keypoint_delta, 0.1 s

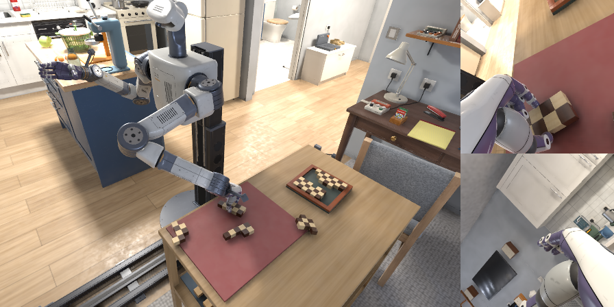R -675 420 1079, 30 -15 -94, -90 -37 -23, 96, tips 15 -12 123, 21 106 124, 4 106 125, -13 107 122, -28 104 102. L 51 852 780, 0 100 0, -51 0 -86, 25, tips 15 -19 124, 15 -74 125, 7 -43 73, -10 -40 65, -21 -40 59. Base. Camera 883, 3 60 80, 100 -5 0

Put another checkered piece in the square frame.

L500500500508500514492500487t504458484i506541483m500500497r500500498l500500497 B500500500
